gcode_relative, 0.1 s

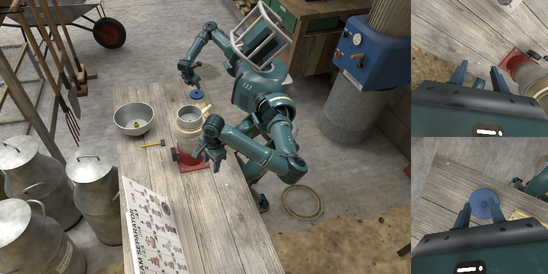R 260 -375 790, -35 -25 -90, -60 80 1, 40. L 371 371 990, 1 0 -100, 34 -94 1, 52. Base. Camera 563 994 1854, -18 -65 -74, -97 25 1

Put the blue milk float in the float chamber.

T1 G91 G1 X-1.9 Y3.5 Z-6.1 A0.3 B-0.4 C0.0 S40.2
T2 G91 G1 X0.0 Y0.0 Z0.0 A0.0 B0.0 C0.0 S52.3
